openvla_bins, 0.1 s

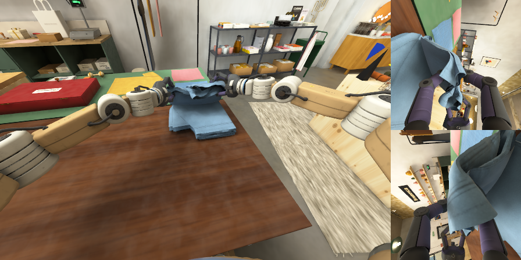R 78 -214 616, -68 -28 68, 7 89 44, 3, tips 0 -12 143, 0 8 142. L -100 -184 583, 25 -45 86, -7 -89 -44, 0, tips 0 10 143, 0 -7 143. Base. Camera 1249, 0 -72 -69

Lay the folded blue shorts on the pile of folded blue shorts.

129 130 128 126 128 128 0 128 128 128 128 128 128 128 131 127 126 128 128 0 128 128 128 128 128 128 128 128 128
